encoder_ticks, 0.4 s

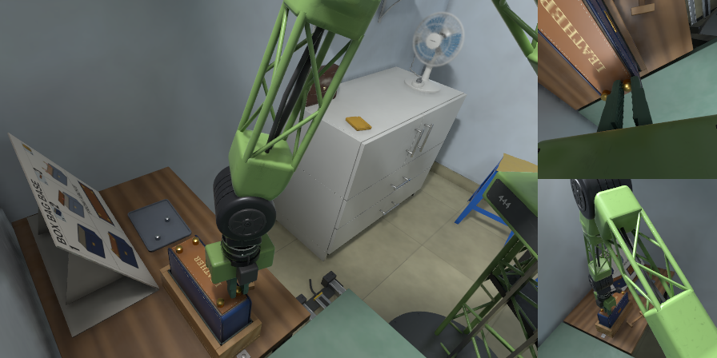R joints -6 50 114 0 15 -104, 784 74 147, 0 0 -100, -94 -33 0, 14. Torso joints 816. Base. Camera 810 444 730, -13 -77 -62, -99 8 9
1982,2621,3347,2049,2223,868,14,816,0,0,2048

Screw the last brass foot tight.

1981,2621,3348,2048,2224,1302,0,816,0,0,2048
